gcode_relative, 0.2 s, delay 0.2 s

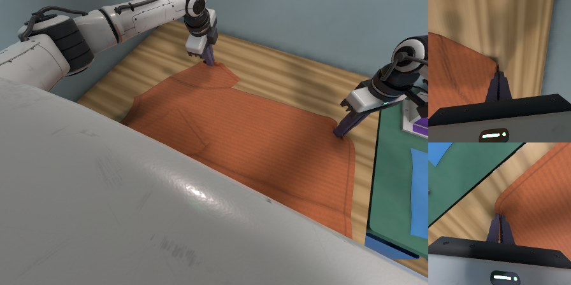R 588 -139 815, 0 1 -100, -73 68 1, 5. L 663 339 827, 37 2 -93, 92 12 37, 3. Base. Head 29 60. Camera 128 32 1308, 44 24 -87, 48 -88 0

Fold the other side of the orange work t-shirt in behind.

T1 G91 G1 X-1.1 Y-0.5 Z4.9 A1.2 B-0.3 C2.4 S6.9
T2 G91 G1 X-4.3 Y-0.7 Z11.2 A0.0 B0.5 C-0.5 S0.0
